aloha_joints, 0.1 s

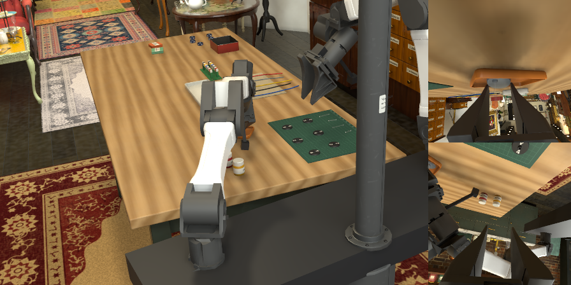R joints 4 12 100 60 40 -88, 405 -171 965, 3 77 -63, -99 -5 -11, 36. L joints 35 77 29 25 103 11, 636 -71 822, 74 -24 -63, 32 95 0, 33. Camera -771 611 1526, 83 -35 -43, -43 -90 -9
[0.618, 1.338, 0.509, 0.429, 1.801, 0.187, 0.44, 0.074, 0.214, 1.750, 1.040, 0.691, -1.535, 0.48]

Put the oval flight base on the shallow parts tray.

[0.618, 1.343, 0.517, 0.414, 1.801, 0.186, 0.43, 0.074, 0.214, 1.750, 1.040, 0.691, -1.535, 0.48]
